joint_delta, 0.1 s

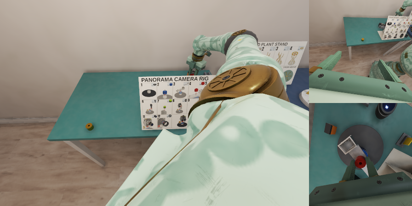R joints 48 85 -75 47 131 -77 -97, 268 -750 125, 0 0 -100, -97 25 0, 31. L joints 69 67 -41 92 -92 99 -79, 490 311 424, 23 -72 -65, -96 -29 -2, 110. Torso joints 402. Base. Head -54 50. Camera 90 -62 633, 37 -52 -77, -81 -58 0

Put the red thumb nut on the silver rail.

R496493499492501506494490 B500500500
